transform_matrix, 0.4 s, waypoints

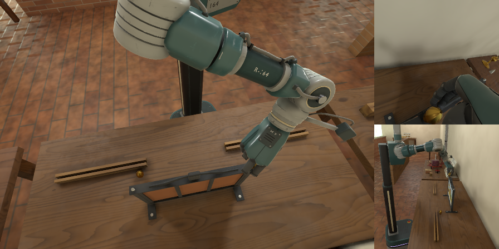R 577 -171 280, 0 -1 -100, 32 -95 1, 30, tips 14 23 125, 23 67 125, 6 68 126, -10 42 56, -22 42 51. Base. Camera 639 -393 775, -45 21 -87, 47 88 -3
matrix: 0.947 0.322 0.000 0.577 0.322 -0.947 -0.006 -0.171 -0.002 0.006 -1.000 0.280; gripper: 0.030; thumb: 0.014 0.023 0.125; index: 0.023 0.067 0.125; middle: 0.006 0.068 0.126; ring: -0.010 0.042 0.056; little: -0.022 0.042 0.051
base: 0.000 0.000 0.000

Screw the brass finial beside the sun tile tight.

matrix: 0.352 0.936 0.002 0.576 0.936 -0.352 -0.006 -0.170 -0.005 0.004 -1.000 0.279; gripper: 0.032; thumb: 0.015 0.023 0.125; index: 0.023 0.068 0.125; middle: 0.007 0.070 0.126; ring: -0.010 0.040 0.062; little: -0.021 0.039 0.057
